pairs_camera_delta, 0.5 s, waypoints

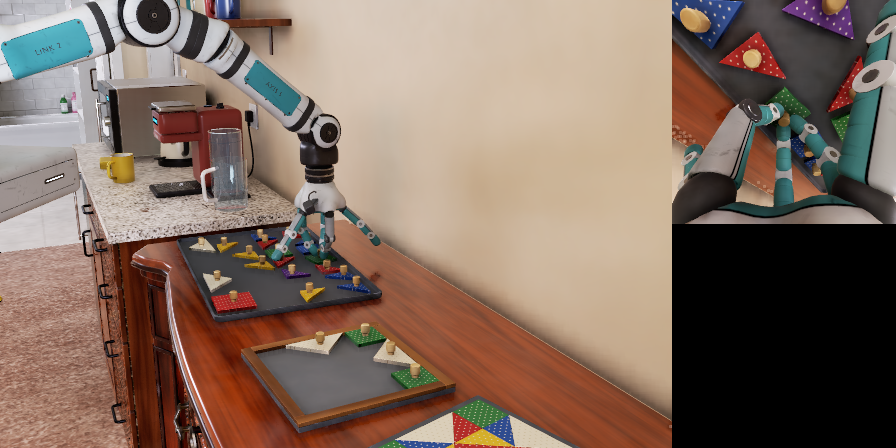R -32 54 1511, 1 96 28, -42 -25 87, 10, tips 0 -14 147, 112 -37 130, 8 10 147, -7 9 147, -111 -36 130. Camera 499, -1 -96 -28

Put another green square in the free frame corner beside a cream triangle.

position x=-4 y=-39 z=-38 rotation rx=+0.0 ry=+0.3 rz=+0.0 grip=-10 thumb thumb_x=+0 thumb_y=+4 thumb_z=-2 index index_x=-4 index_y=+1 index_z=+3 middle middle_x=-3 middle_y=-3 middle_z=-2 ring ring_x=+1 ring_y=-2 ring_z=-2 little little_x=+7 little_y=+2 little_z=+6
